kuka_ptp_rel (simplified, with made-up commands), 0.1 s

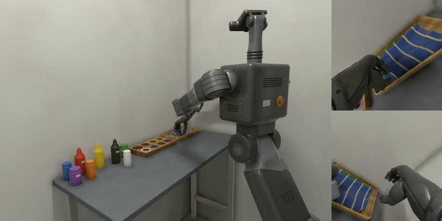R joints 52 39 -41 84 49 -46 9, 656 -228 214, 38 14 -91, 86 31 41, 52, tips 15 13 124, 21 80 125, 4 80 125, -13 81 122, -28 83 109. L joints 67 -7 -83 46 31 -70 77, 604 -52 44, -2 0 -100, -97 -26 2, 14, tips 15 -35 123, 21 -63 125, 4 -65 125, -13 -62 122, -27 -64 109. Torso joints 391. Base. Camera -572 827 448, 84 -53 -16, -54 -84 -3

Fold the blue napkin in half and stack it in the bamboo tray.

R: GRIP(52.3)
L: PTP_REL {A1 -0.14, A2 0.01, A3 0.31, A4 -0.50, A5 0.35, A6 0.67, A7 -0.28}
L: GRIP(17.0)
L: SET_thumb({thumb_x 0.3, thumb_y -4.9, thumb_z -1.4})
L: SET_index({index_x 0.0, index_y 1.9, index_z -0.2})
